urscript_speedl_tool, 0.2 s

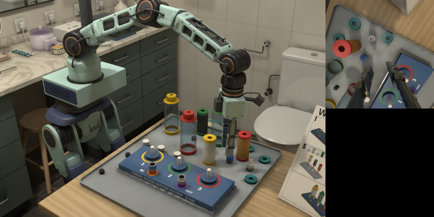R 194 680 1034, -2 100 0, 9 0 -100, 39. Base. Camera 794, -1 47 88, 100 2 0

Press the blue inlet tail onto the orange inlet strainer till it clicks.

speedl(in_tool([0.081, -0.145, 0.030, -0.01, 0.04, -0.32]), a=5)
rq_move(183)
set_base([0.000, 0.000, 0.00])
